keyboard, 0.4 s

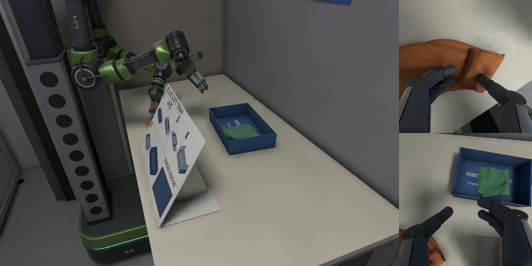R -13 424 1044, 47 87 15, 45 -9 -89, 42, tips 0 -30 145, 12 29 147, -12 29 146. L -228 598 1114, -8 98 -21, -34 -22 -91, 36, tips 0 27 146, 12 -25 147, -12 -26 147. Base. Camera 625, -2 53 85, 100 4 0

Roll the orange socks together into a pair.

L> r5 k14 j5 z19 thumb 0 1 0 index 0 -2 0 middle 0 -3 0
